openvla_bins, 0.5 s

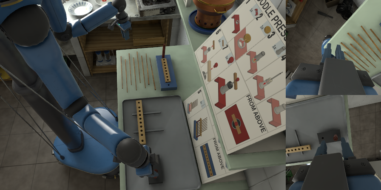R 39 276 808, 36 49 79, 10 83 -55, 44. L -103 -358 1291, 9 51 85, 59 66 -46, 16. Base. Camera 978, -2 -56 -83

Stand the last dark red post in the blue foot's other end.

129 133 128 128 128 129 121 128 128 128 128 128 128 43 128 128 128
